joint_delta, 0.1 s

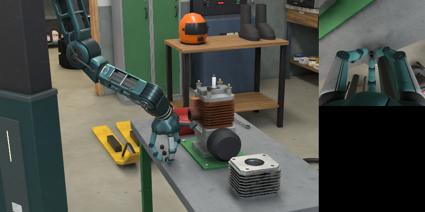R joints 79 8 62 43 -64 90, 208 -318 16, 0 0 -100, -99 13 0, 26, tips 0 -21 152, 18 11 152, -18 11 153. Torso joints 828. Base. Camera -1030 -1163 664, 78 55 -30, 57 -82 -3

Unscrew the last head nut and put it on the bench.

R504483571489457535499t500500500i500500499m500500500 B500500500
